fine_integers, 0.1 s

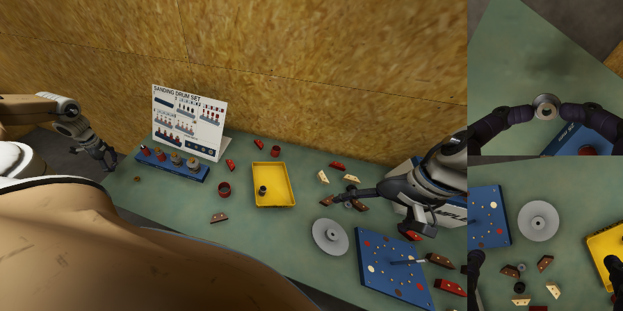R 356 -201 262, 0 0 -100, 0 100 0, 126, tips 0 -74 146, 0 74 147. L 186 693 85, 0 1 -100, 70 72 1, 24, tips 0 22 130, 0 -18 130. Base. Head 28 51. Camera 82 39 658, 55 29 -78, 47 -88 0
35597,-20102,26212,-4,-31395,10,12610,0,-7441,14611,0,7365,14673,18577,69266,8519,11812,29089,123,2358,0,2191,12995,0,-1827,13041,0,0,0,4876,8981

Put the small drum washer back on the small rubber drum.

35586,-20108,26218,-5,-31398,-20,12610,0,-7436,14613,0,7360,14675,19932,68863,12783,11834,29119,-7,899,0,1616,12705,0,-1020,12641,-1,3,1,4872,8981
